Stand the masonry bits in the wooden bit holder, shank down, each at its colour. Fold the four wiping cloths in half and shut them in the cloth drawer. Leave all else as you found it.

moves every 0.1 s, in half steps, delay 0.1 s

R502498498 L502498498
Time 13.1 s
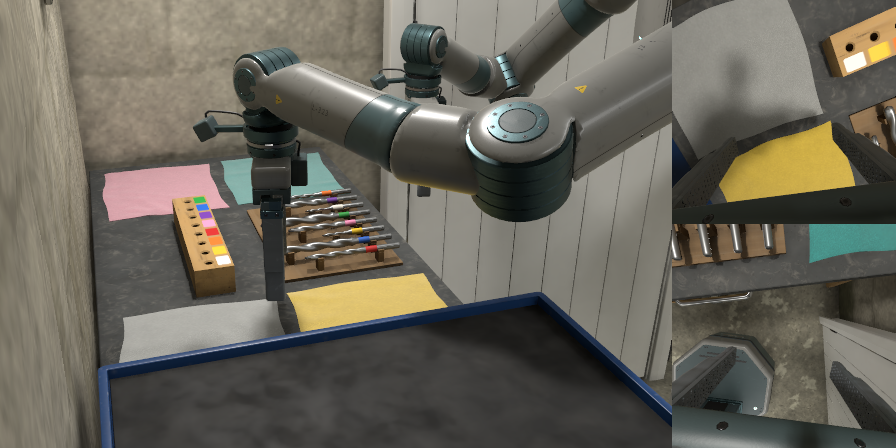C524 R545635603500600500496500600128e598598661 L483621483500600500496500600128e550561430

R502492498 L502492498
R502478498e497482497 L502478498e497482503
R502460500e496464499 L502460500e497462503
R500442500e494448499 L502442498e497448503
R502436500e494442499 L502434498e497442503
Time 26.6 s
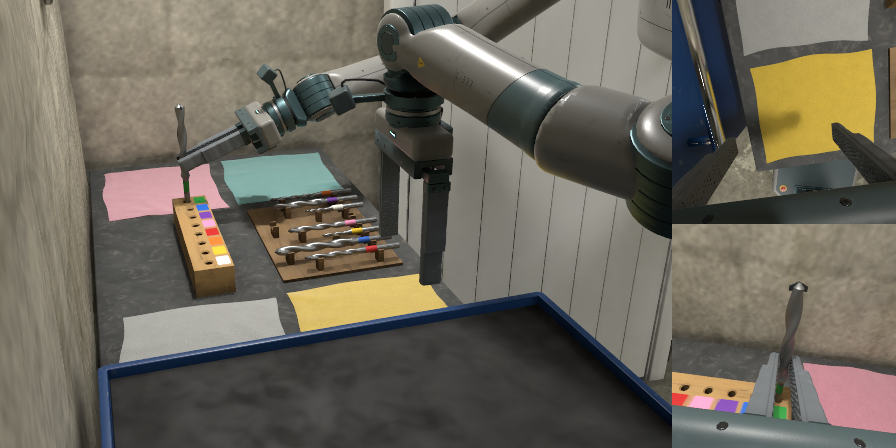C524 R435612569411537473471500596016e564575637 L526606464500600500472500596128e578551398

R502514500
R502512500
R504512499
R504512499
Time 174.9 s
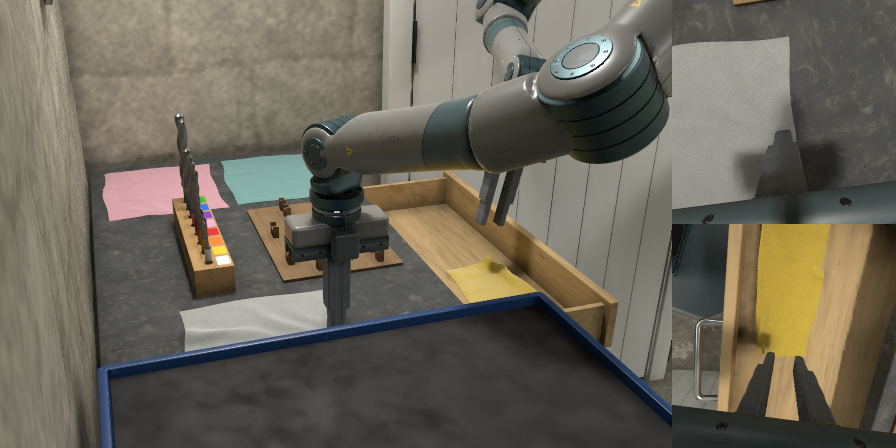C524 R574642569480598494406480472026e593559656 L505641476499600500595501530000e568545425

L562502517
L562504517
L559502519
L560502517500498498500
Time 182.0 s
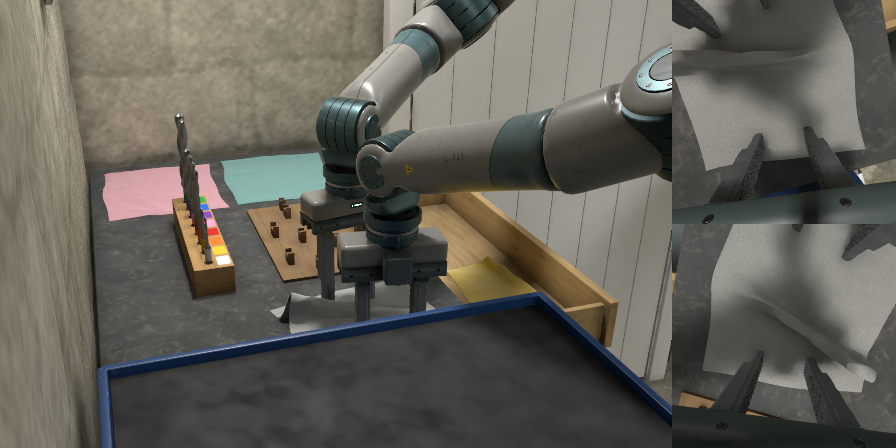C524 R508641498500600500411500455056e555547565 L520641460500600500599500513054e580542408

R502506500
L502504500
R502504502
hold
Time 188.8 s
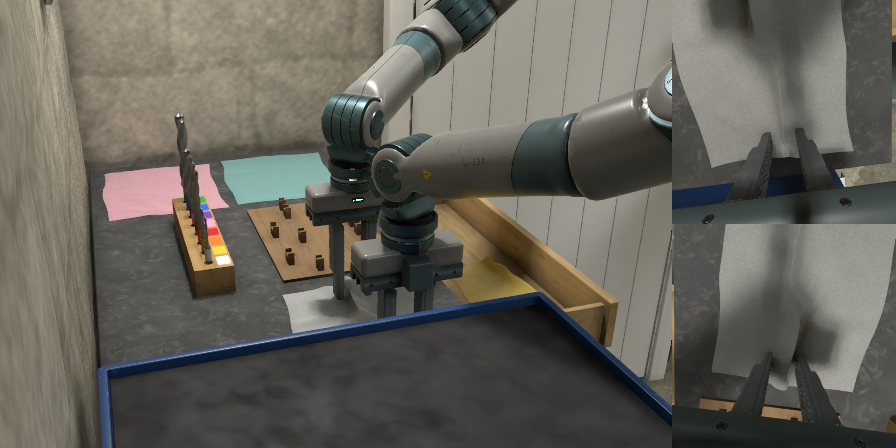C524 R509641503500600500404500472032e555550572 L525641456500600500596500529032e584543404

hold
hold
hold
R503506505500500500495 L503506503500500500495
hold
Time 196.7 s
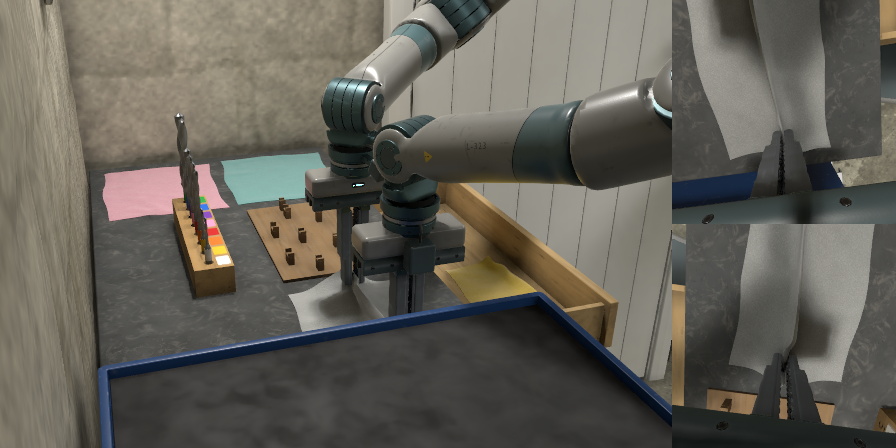C524 R509634503500600500404500471008e553549575 L525634456500600500596500529003e585540402

R502436502 L500436502
R502436502 L502436502
R503436503 L502436500
R503434503 L502434500
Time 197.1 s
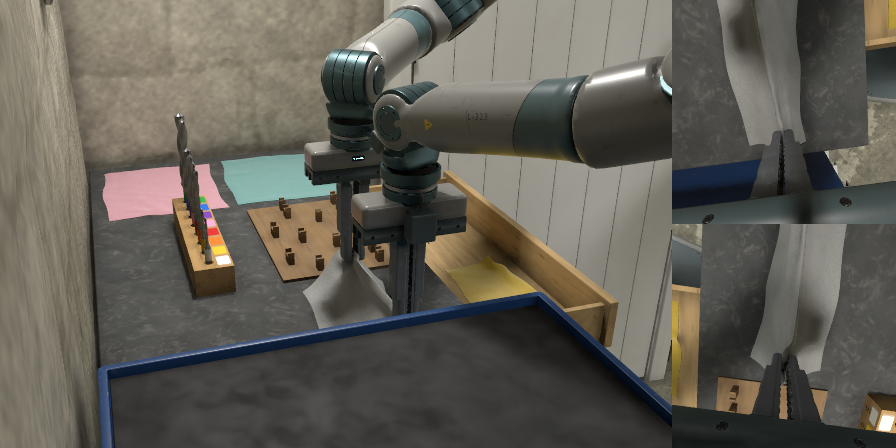C524 R509623503500600500404500471008e550545578 L525623456500600500596500530003e584535399

R502434502 L502434502
R502436502 L502436500
R502448502 L502446500
R502458502 L502458500
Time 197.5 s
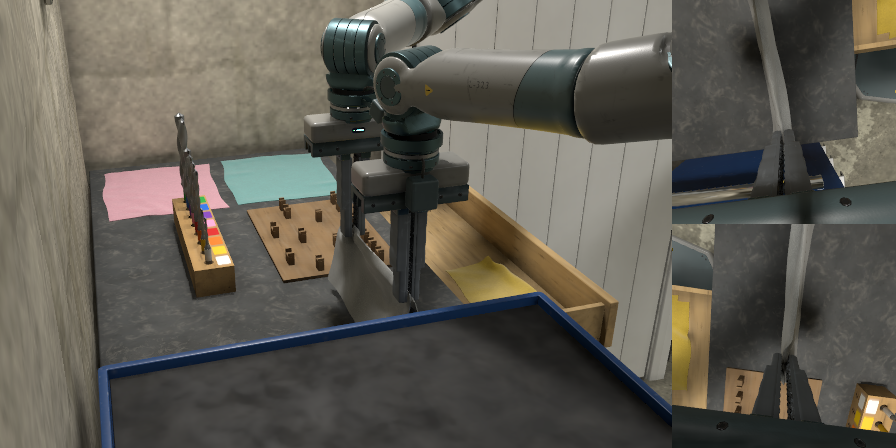C524 R509615503500600500404500471008e548543580 L525615456500600500596500529003e584532397

L503476503
hold
hold
hold
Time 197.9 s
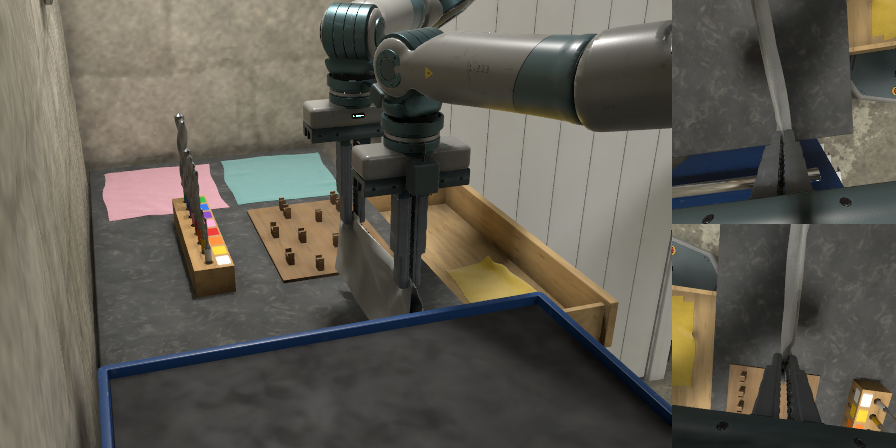C524 R509611503500600500404500471008e547541580 L525611456500600500596500529003e584530396

R503498503
hold
hold
hold
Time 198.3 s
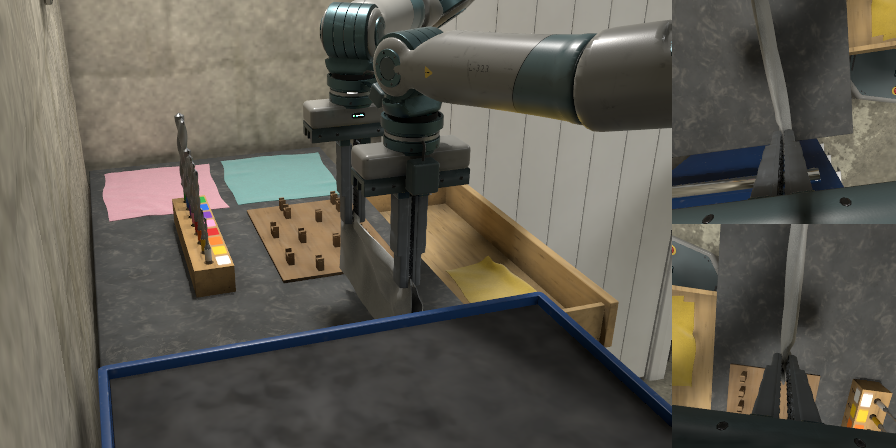C524 R509611503500600500404500471008e547541580 L525611456500600500596500529003e583530396

hold
hold
hold
hold
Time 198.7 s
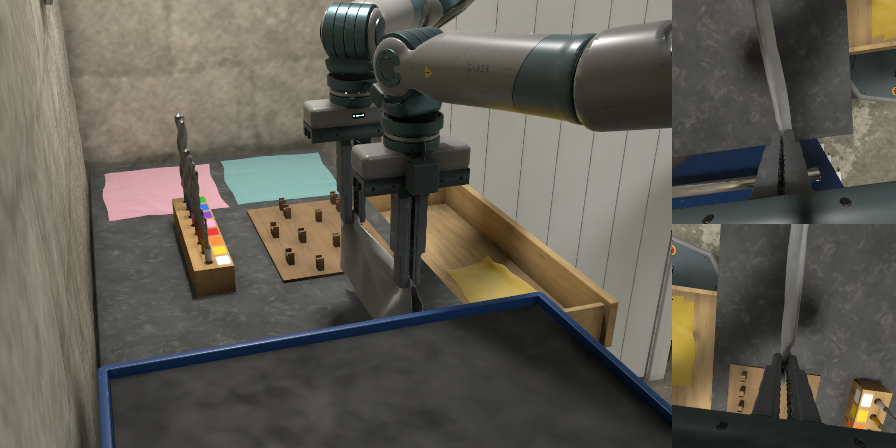C524 R510611503500600500404500471008e547541580 L525611456500600500596500529003e583530396

hold
hold
hold
hold
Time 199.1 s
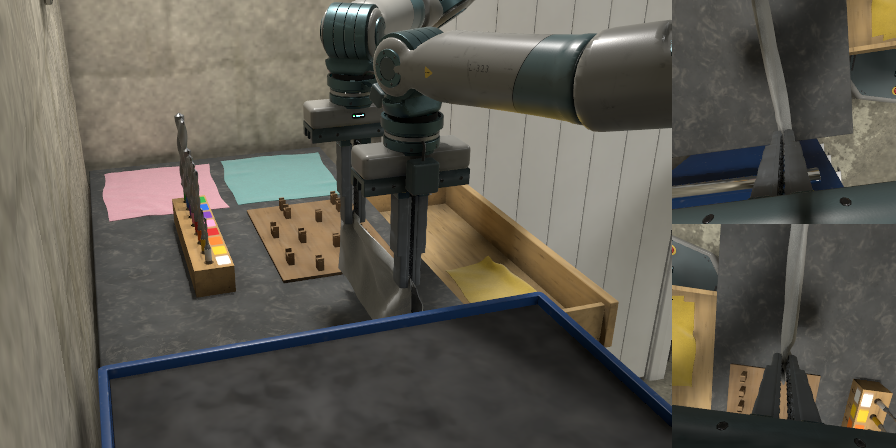C524 R510611503500600500404500471008e547541580 L525611456500600500596500529003e583530396

hold
hold
hold
hold
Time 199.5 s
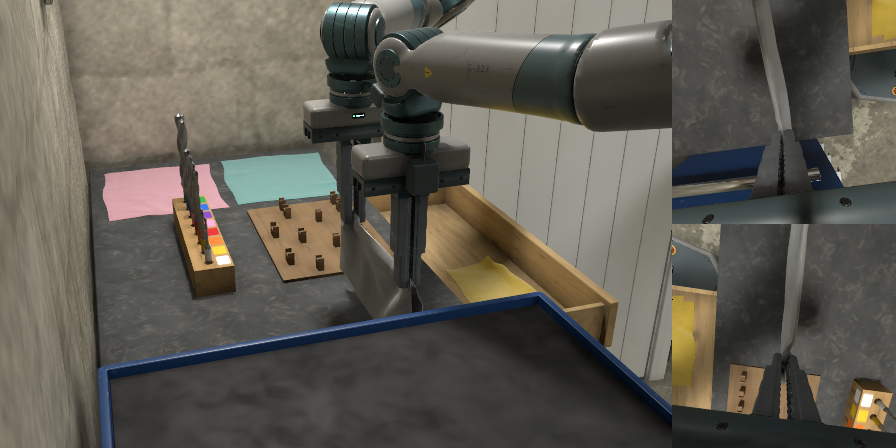C524 R510611503500600500404500471008e547541580 L525611456500600500596500529003e583530396

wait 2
R511496506 L509496506
R520496510 L520496510
R537496520 L535496518
R549496527 L549496527
R564496536 L564496536
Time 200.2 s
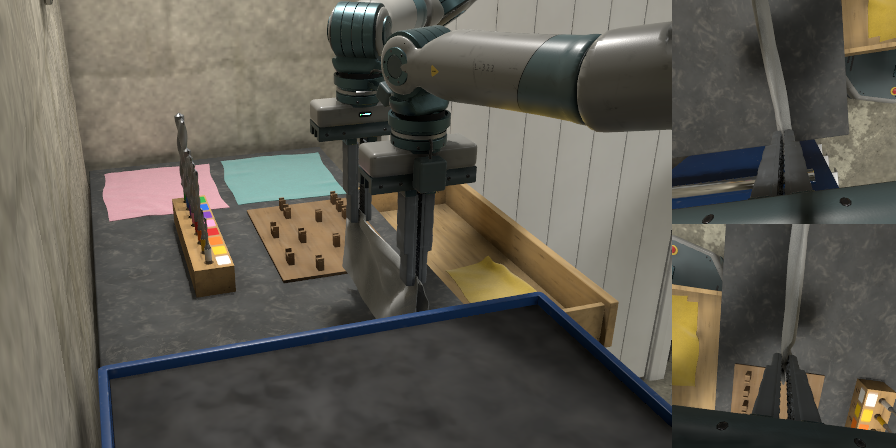C524 R513610505500600500404500471008e547542582 L528610457500600500596500529003e584530396

R572496544e510522557 L572496544
R579498552500500498500 L577496549500502498500
R578498557 L578496556
R577498561 L575498561e497518514
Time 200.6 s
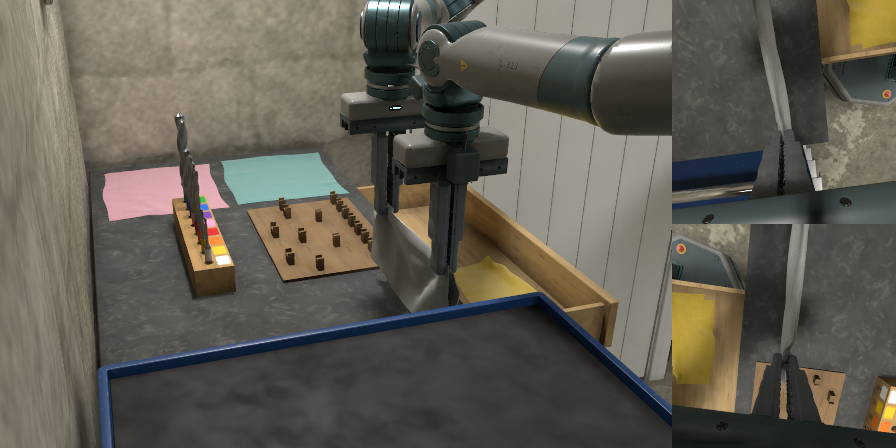C524 R523610512500600500404499471008e549546592 L538610464500600500596500529003e587532395

R574500565 L570500566
R567500570501500496500 L565500571500500498500
R559502576 L559502578
R552504583503500497500 L550504582501500496500
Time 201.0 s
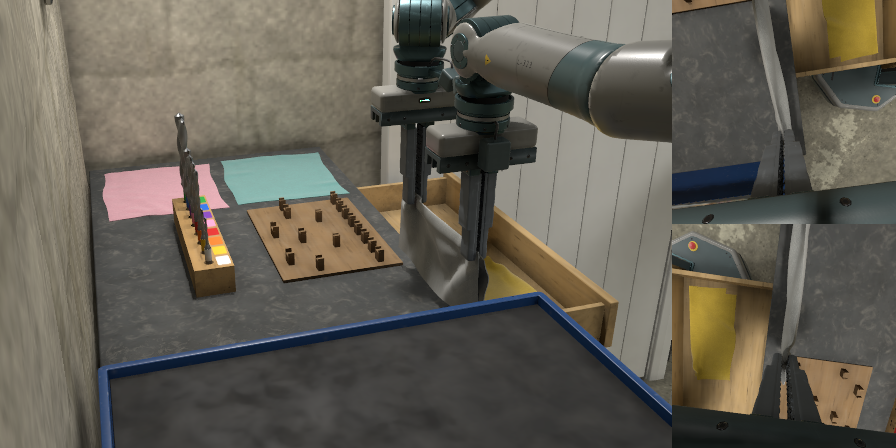C524 R536610523501600500404501471008e554551606 L550610476501600500596499529003e585537399

R543506587503500497500 L541506586
R534508589 L532508589501500496500
R527512592501500494500 L526510591501500496500
R523514593501500494500 L522514590501500494500
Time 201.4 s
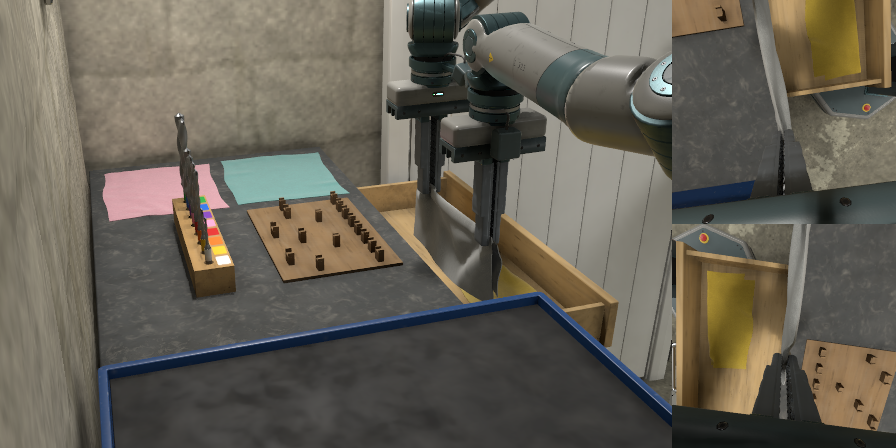C524 R541612537502600501404502471008e558552619 L556612489503600501596497529003e581544409

R523520593502500492500 L522520590503500495500
R524528589502500492500 L524530587503500495500
R527538584504500493500 L530538582504500493500
R532550572504500491500 L532550570502500490500
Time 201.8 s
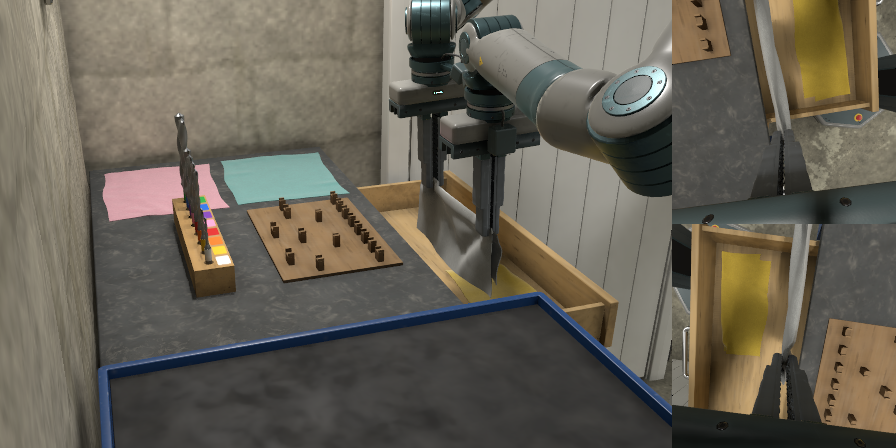C524 R544615549506600501404506471008e561552629 L559615501506600502596494529003e578550417

R536560563504500489500 L536558561502500490500
R543566550504500489500 L541566548504500489500
R549568541504500489500 L550568541504500491500
R560564535504500491500 L558562535504500491500
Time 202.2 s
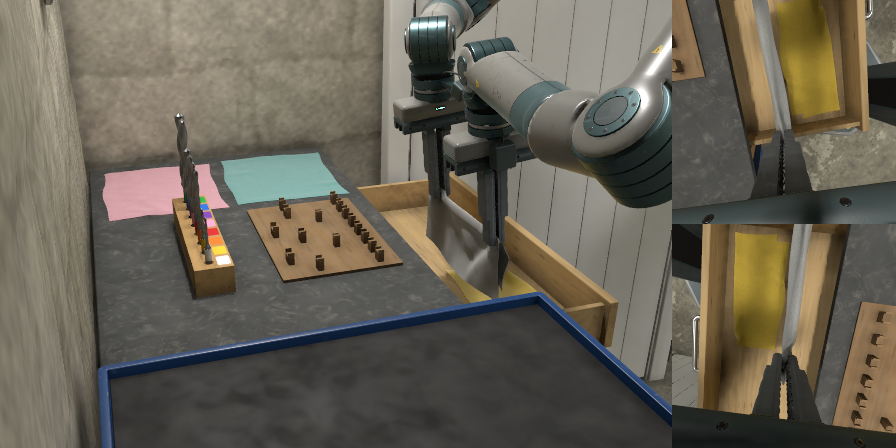C524 R550625559511599503405512472003e567553637 L564625511512599503595488528003e578556427

R567556533502500492500 L569556533504500493500
R575548532501500494500 L575548530
R579540531501500496500 L580540529501500496500
R576532526 L575530524
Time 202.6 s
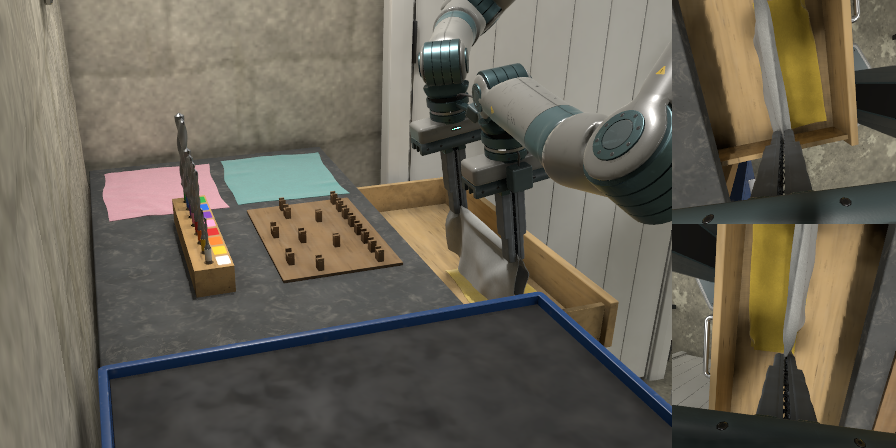C524 R560634564516599505405516472003e574556641 L574634516516599505595484528003e583563430

R567524520 L565522520500500498500
R550514515 L550516515
R536508512 L537510510
R521504507
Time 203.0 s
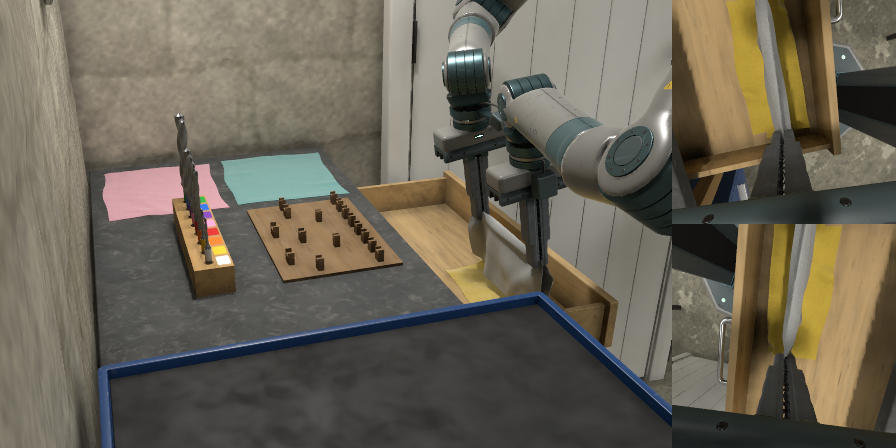C524 R570638568516599505406517472003e580559645 L584638520516599505594483528003e587567433

hold
hold
hold
hold
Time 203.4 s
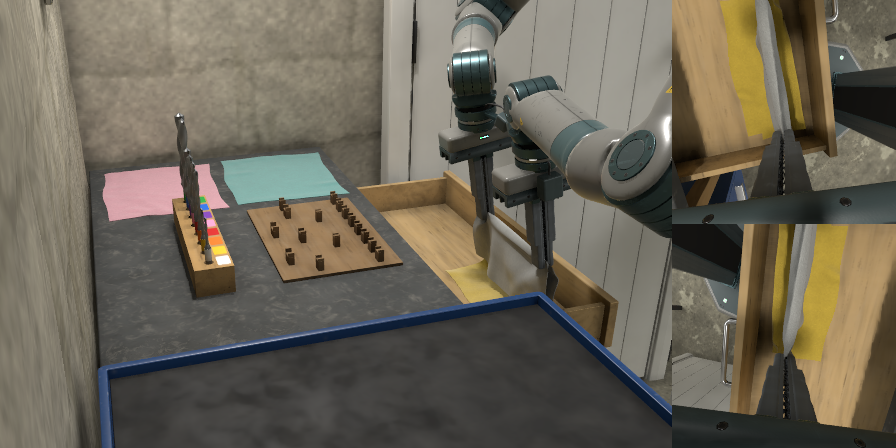C524 R572638568516599505406517472003e581559646 L586638520516599505594483528003e589568433

hold
hold
R500500498
L503500497
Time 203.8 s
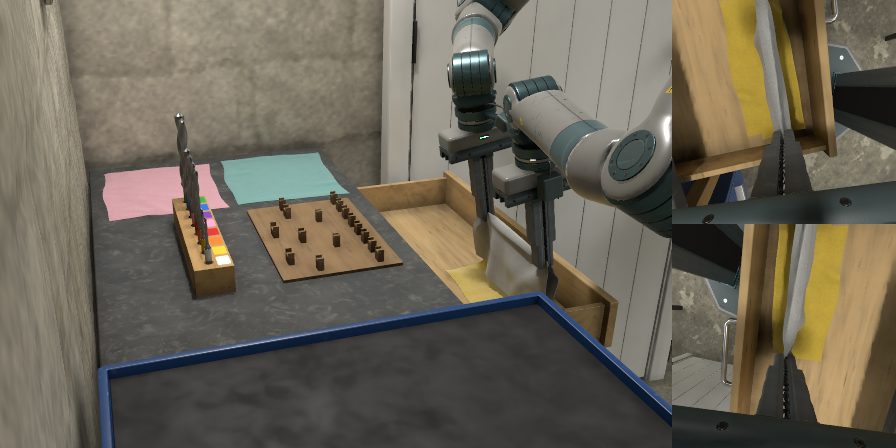C524 R572638568517599505406517472003e581559646 L586638520517598505594483528003e589568433

hold
hold
hold
hold
hold
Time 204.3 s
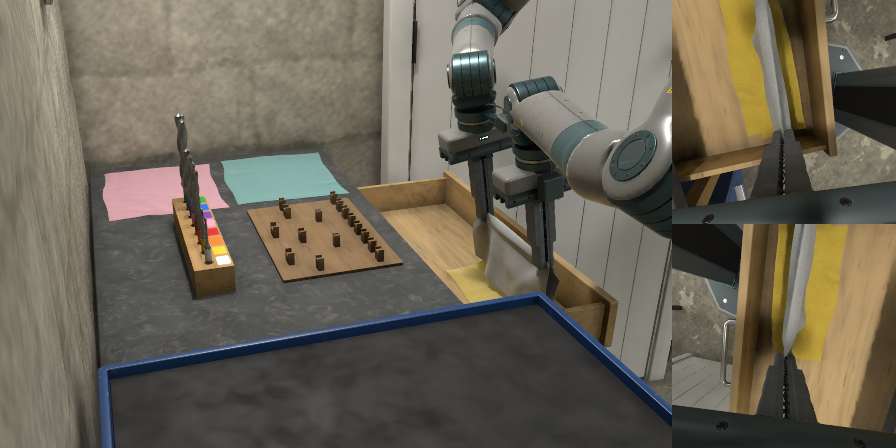C524 R572638568517599505406517472003e581559646 L586638520517598505594483528003e589568433

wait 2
R500504500 L500504498
R498510500 L498510498
R493520496 L493520496
R487526495 L487528495
R481532494 L481532494
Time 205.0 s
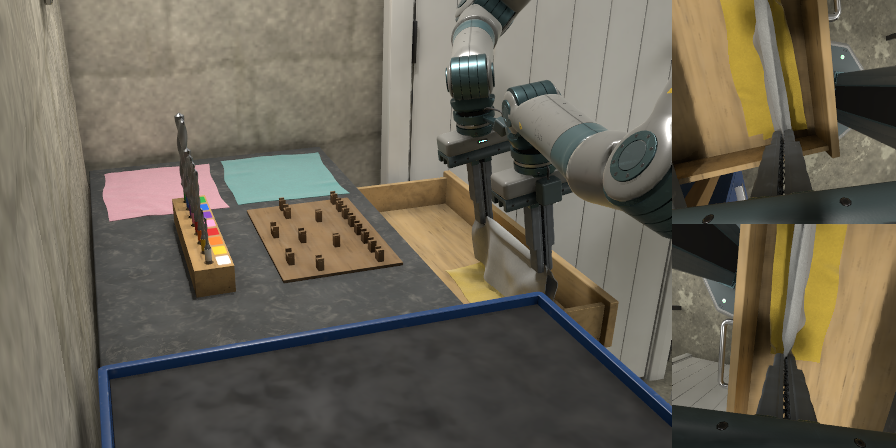C524 R571640568517599505406517472003e581559645 L585640520517598505594483528003e589568433

R475532493 L475532491
R469528491 L470528489500500502500
R465524491500500502500 L466524489
R464522488 L464522488
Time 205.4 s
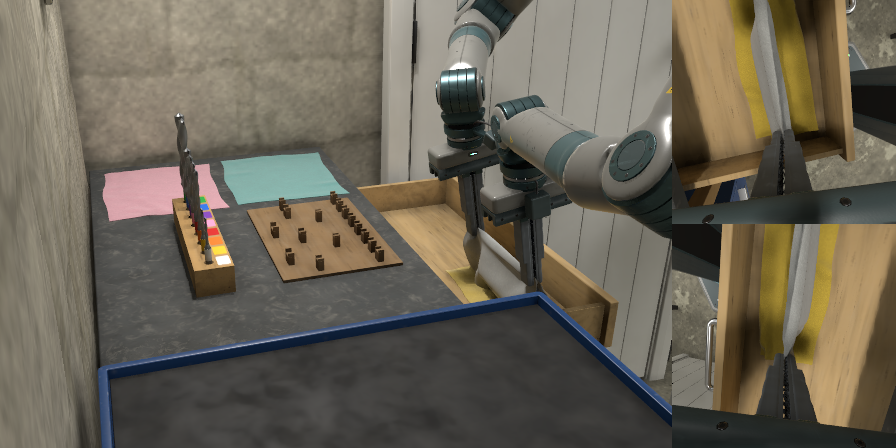C524 R567646566517598505406517472003e580561642 L581645518517599505594483528003e589568433

R464524488499500504500 L464524488500500502500
R464524488 L464524488499500504500
R465526491 L466526489
R466528489499500504500 L466528489
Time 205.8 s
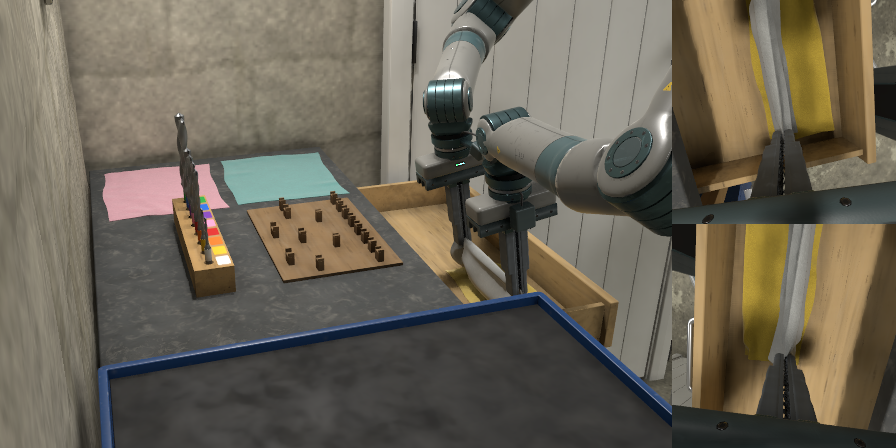C524 R561650565516599505405516472003e579561639 L575649517515599505595484528003e588568433

R468528489 L468530489
R467530491 L468530489500500502500
R467530491499500504500 L468530489499500504500
R467530491 L468530489
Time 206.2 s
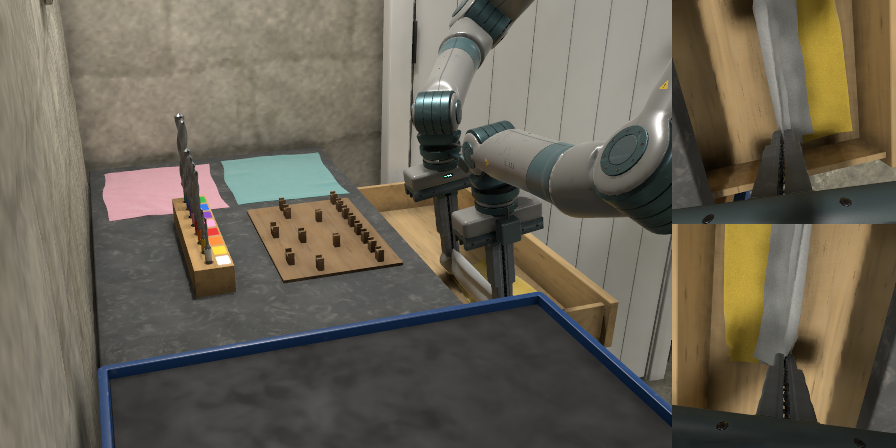C524 R555654563515599504405515472003e577562635 L570654515515599504595485528003e587567434

R467530491 L468530489
R470530489499500504500 L470530489
R470530489 L470530489500498502500
R471528492 L471530490499500504500e489496512
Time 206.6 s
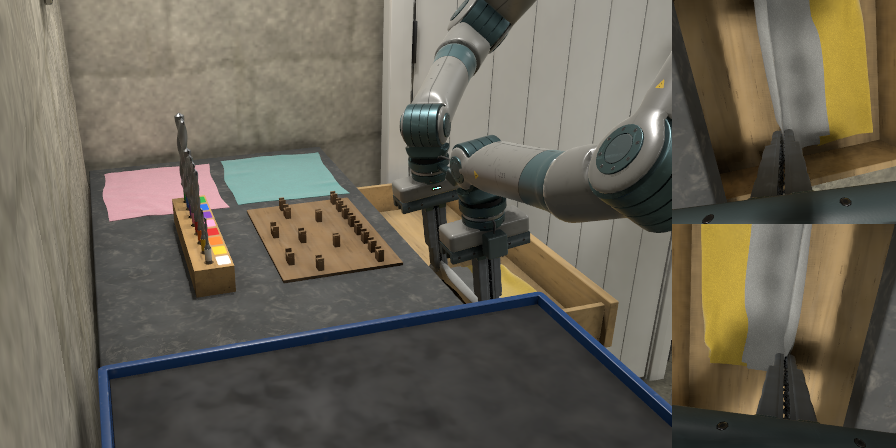C524 R550660561513599504405514472003e576564631 L564659514513599504595486528003e586567435

R475526493 L475526493e489496512
R481520494 L481520494
R486514497500500502500 L487514495
R492508498 L493508496
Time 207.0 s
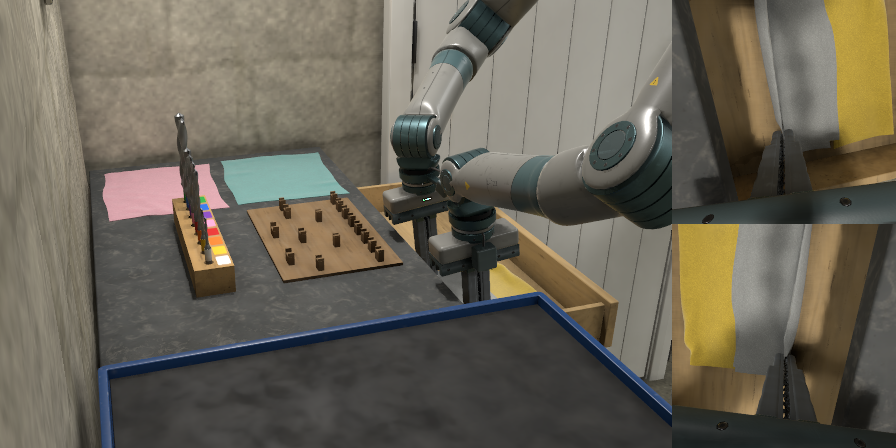C524 R546664560513599504405513472003e575564627 L560664512512599504595487528003e585567437

hold
hold
hold
R500500500500500502519 L500500498500500500519
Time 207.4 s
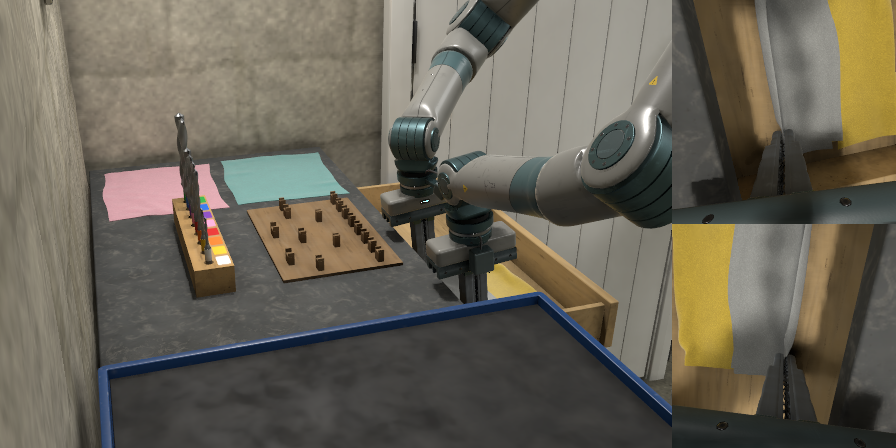C524 R545665560512599503405513472003e575564626 L559664512512599504595488528003e584567437

hold
hold
hold
hold
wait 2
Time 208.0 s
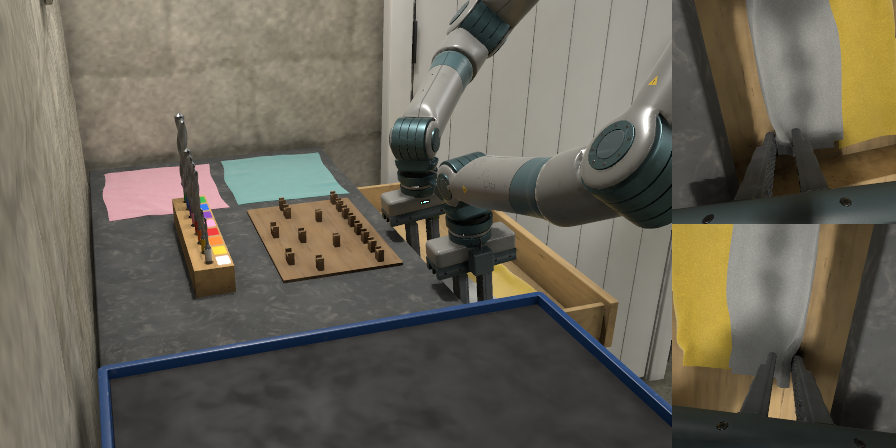C524 R545665560512599503405512472022e575565626 L559665512512599504595487528022e584567437

R502488500 L502488500
R502478500 L502478500
R502460500 L502460500500500502500
R502446500500500502500 L502446500
R504428501499500504500 L504430501497500503500
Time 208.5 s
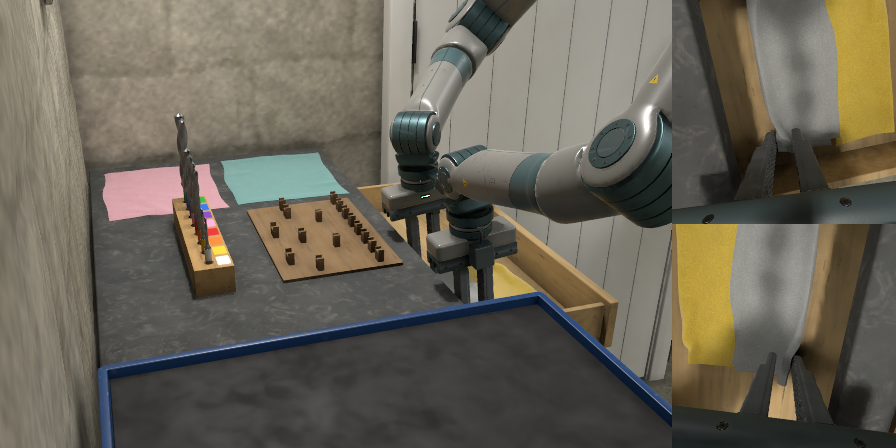C524 R545661560511599503405512472022e574564628 L559661512512599504595488528022e584566436

R504418501499500506500 L504418501497500505500
R504410501498500508500 L506410501496500507500
R503406503498500508500 L504406501498500510500
R506406501498500508500 L504406501498500510500
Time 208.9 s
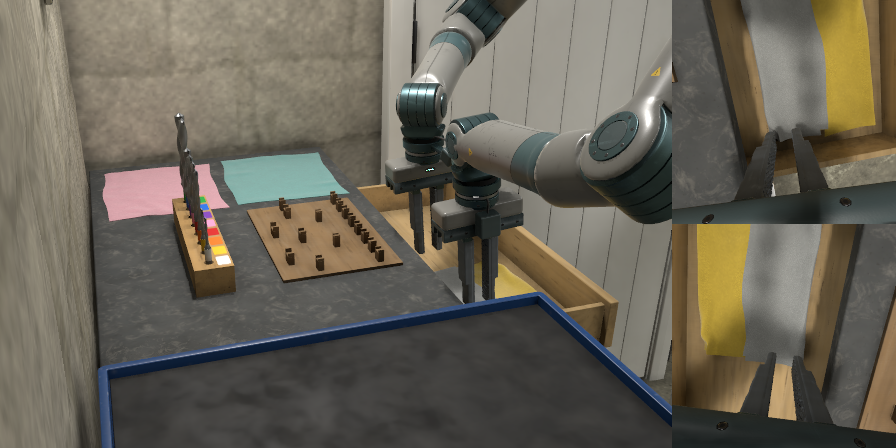C524 R545649560508600502405508471022e573561633 L560648512508600502596491528022e583564433

R506408501498500510500 L506408501496500509500
R506416501498500510500 L506418501496500509500
R504428501498500508500 L506428501496500507500
R504446501497500505500 L504446501499500506500
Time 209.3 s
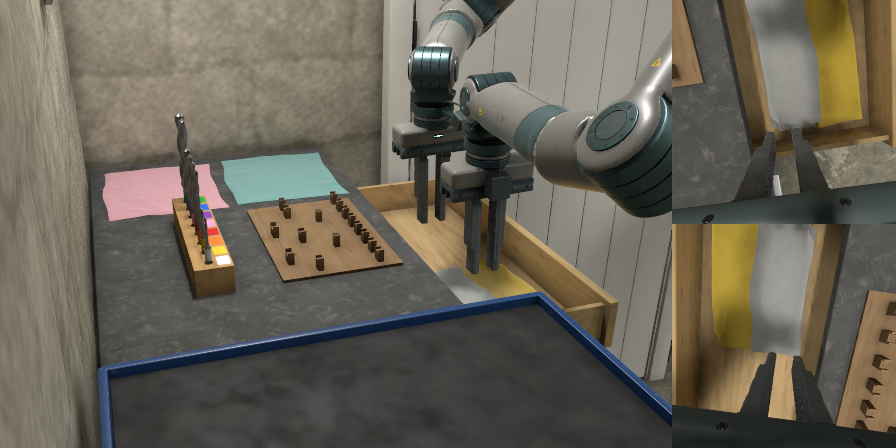C524 R546634560502600501404502471022e572557638 L560634512503600501596497528022e580560430

R504462501 L504462501499500504500
R504478501500500502500 L502478498
hold
hold
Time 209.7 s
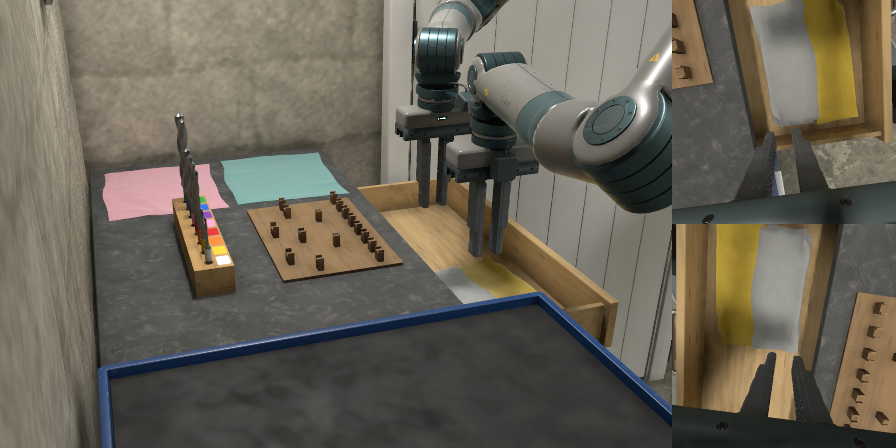C524 R546629560500600500404500471022e572554641 L560629512500600500596500528022e579559429

hold
L502498500
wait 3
L502498502
hold
hold
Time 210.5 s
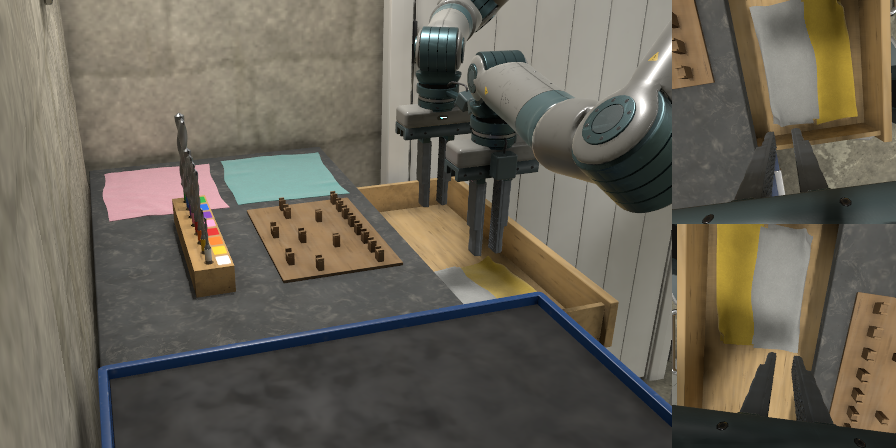C524 R546628560500600500404500471022e572554641 L560628512500600500596500528022e579559430

hold
hold
Re517520496
Re540544486
R502498498e560564478
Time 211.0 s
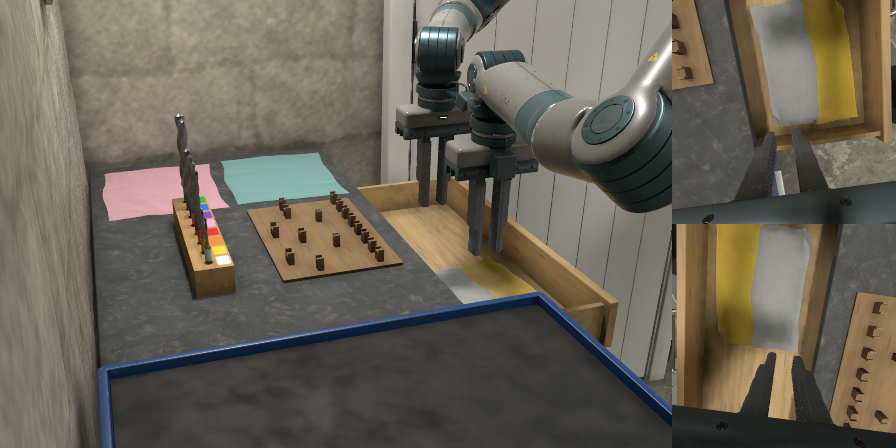C524 R546628560500600500404500471022e572555641 L560628513500600500596500528022e579559430

Re570570470
Re573570462
Re575570457
Re576566451
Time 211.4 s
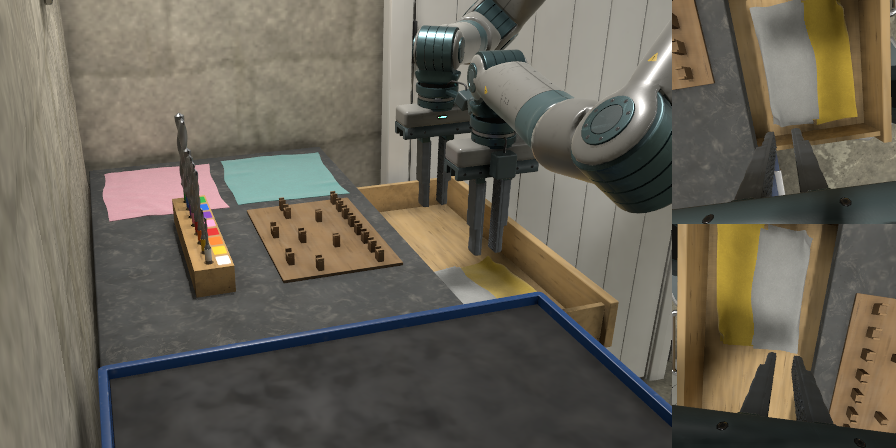C524 R546628560501600500404500471022e582565637 L560628513500600500596500528022e579559430

Re576564443
Re575560436
Re572556431
Re571552427
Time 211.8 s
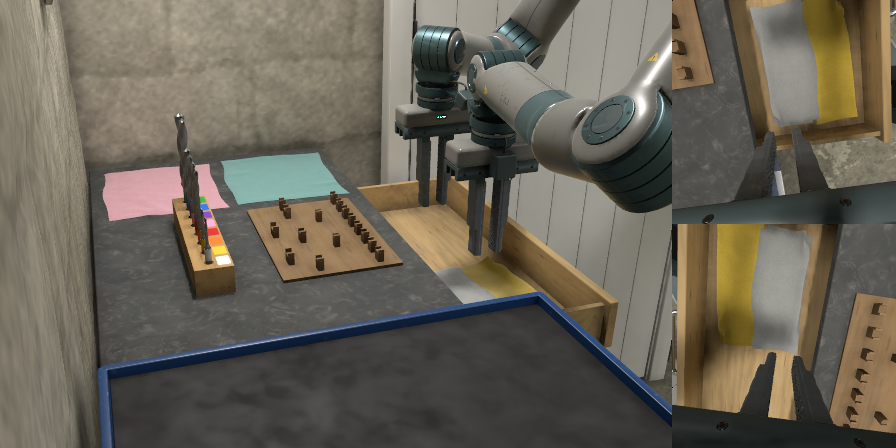C524 R546628560501600499404501471022e594575629 L560628513500600500596500528022e579559430

Re568548422
Re553536436
hold
hold
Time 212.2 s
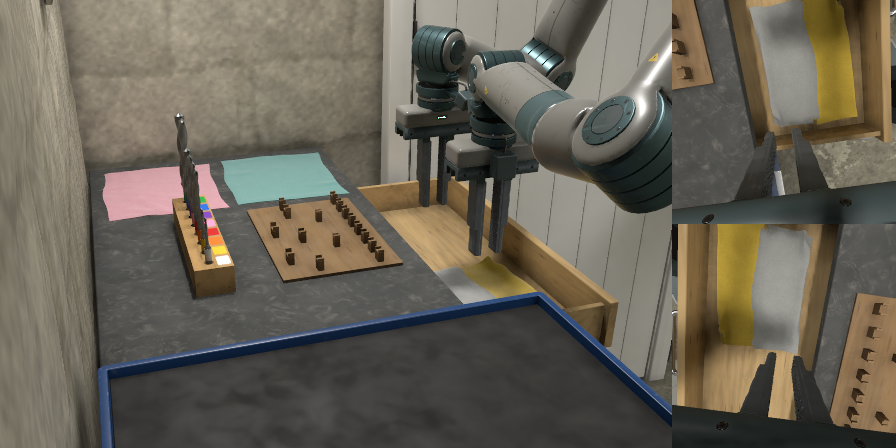C524 R546628560501600499404501471022e605583617 L560628513500600500596500528022e579559430

hold
hold
R502500500
B500500492
B500500477
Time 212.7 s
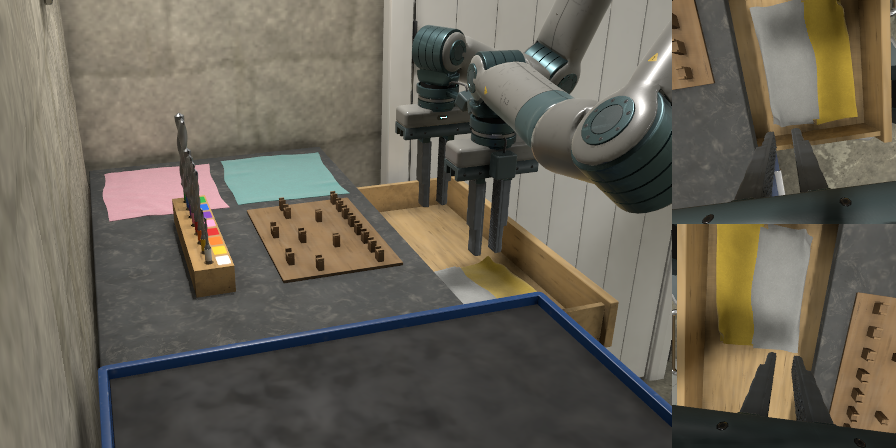C524 R546628560500600500404500471022e607584615 L560628513500600500596500528022e579559430

B500500458
B500500445
B500500439
B500500443
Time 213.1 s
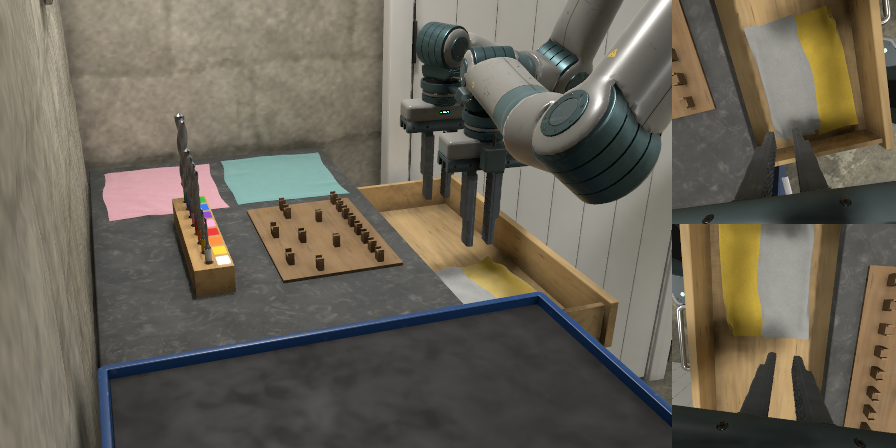C524 R550628571500600500402500482022e615584620 L559628523500600501598499518022e568559438

B500500453
B500500470
hold
hold
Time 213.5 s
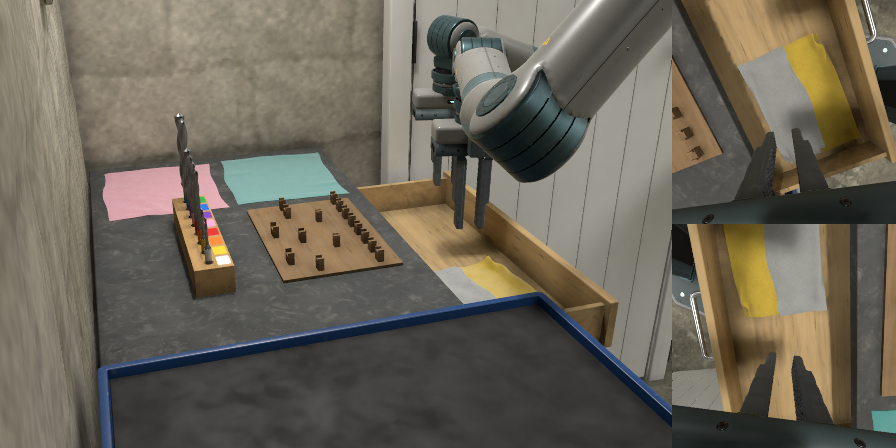C524 R556629586500600500400500496022e628584625 L558628537500600500600500504022e556559452

hold
hold
hold
R492494509502500500500 L494494509502500500500
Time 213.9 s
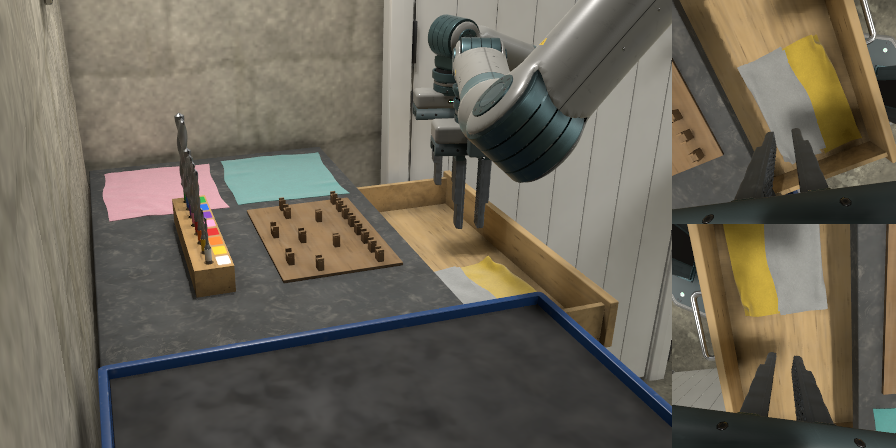C524 R556628586500600500400500496022e628584625 L558628536500600500600500504022e556559452

R480488518504498501504 L486488519504498501504
R462478535507496504500 L468478536506496501500
R445472548509494504504 L456472552509494504503
R432466559513494505500 L443468564511494504500
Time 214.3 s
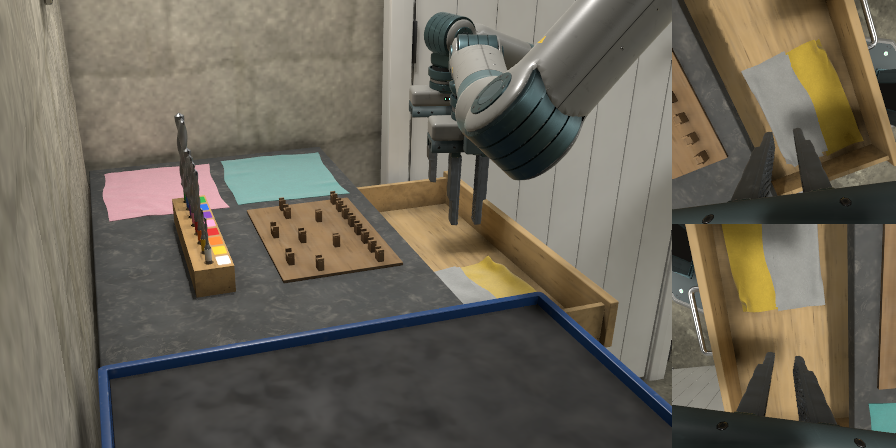C524 R553627588500600502400500495026e625583626 L556627539500600502600500505026e555559453

R425464566514494503503 L440466569511494504503
R422464567514494503500 L436464572512494503500
R420462569514492503503 L434464572512492503503
R420464569513492505500 L432464571512492503500
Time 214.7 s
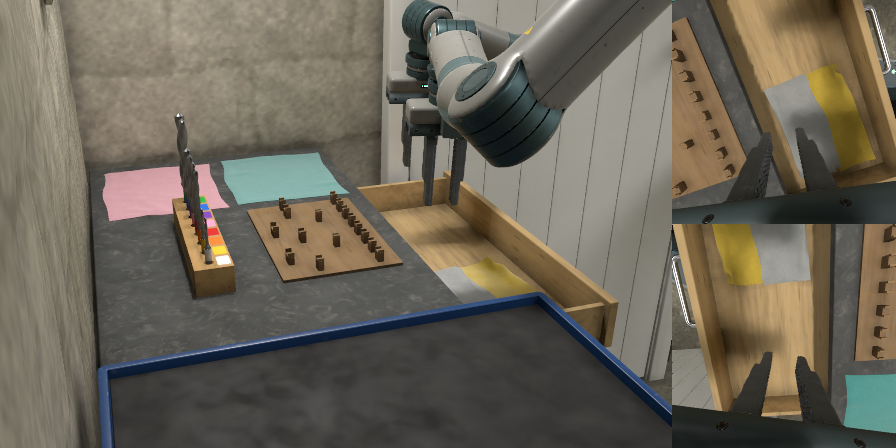C524 R542622598498600509400499491032e615578630 L546622549498600507600501508033e551557459

R420464569513492505503e438462522 L432466571511492504500
R420466569511494504500 L432466571511494504500
R418468568511494504500 L430468571511494504505
R418468568510494502500 L430468569512494503500
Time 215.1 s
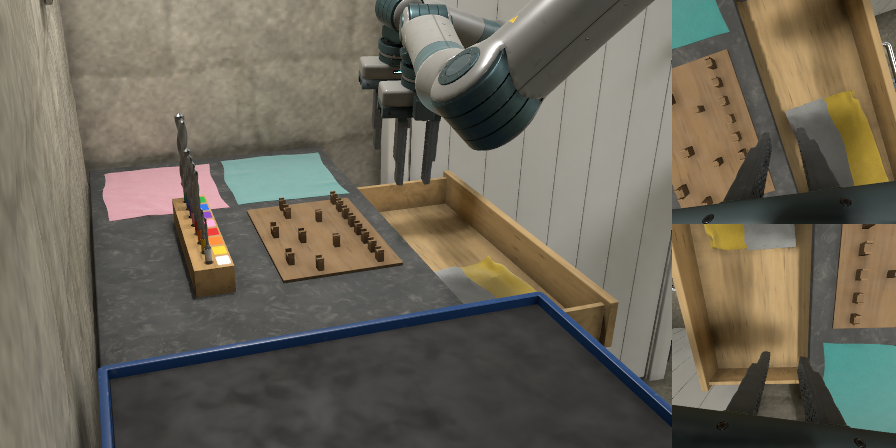C524 R529617609496599516401498487038e605573634 L535617560496599513599502513036e547554467

R418470568510494502505 L428470569512492503500
R418470566510494502500 L428470569512492503500
R418472566512494503500 L428472569512492503505
R418472566511492504500 L426472568512494503500
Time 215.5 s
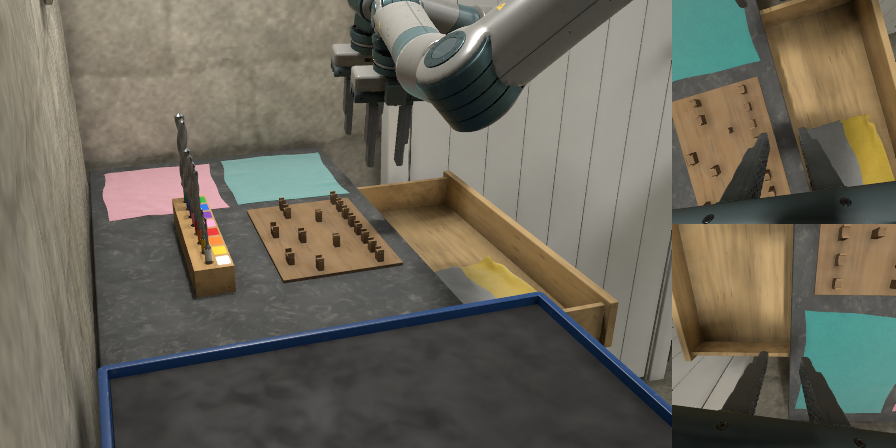C524 R514612621494598521401498483043e594563638 L522612573495598520599502517046e543551478

R418472568510492502505 L427474566510494502500
R418472568510494502500 L427474566510494502500
R418474568508494502500 L427474566509494504505
R418474566508494502500 L427476566510492502500
